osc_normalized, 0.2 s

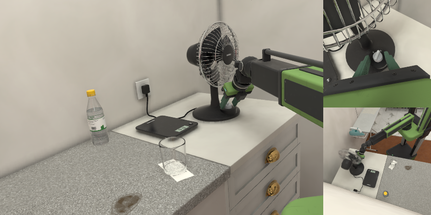R 913 116 57, 67 18 -72, 27 -96 0, 47. Camera -302 375 462, 95 2 -30, -2 -99 -12

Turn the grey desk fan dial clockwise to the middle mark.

[-0.209, -0.061, 0.002, 0.000, 0.001, 0.000, -0.19]
